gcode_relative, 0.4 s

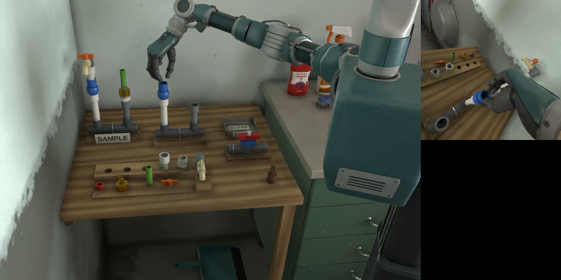R 648 -377 254, 0 0 -100, 57 82 0, 17, tips 15 31 124, 24 63 125, 6 63 126, -10 40 66, -22 39 59. Base. Camera 131 734 793, 25 -80 -54, -95 -32 3

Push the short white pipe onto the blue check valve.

G91 G1 X-15.1 Y36.3 Z-8.4 A-2.3 B-3.1 C0.0 S26.3
M100 (thumb) 0.1 -5.9 0.0
M100 (index) -0.3 5.9 0.0
M100 (middle) 0.1 6.1 -0.7
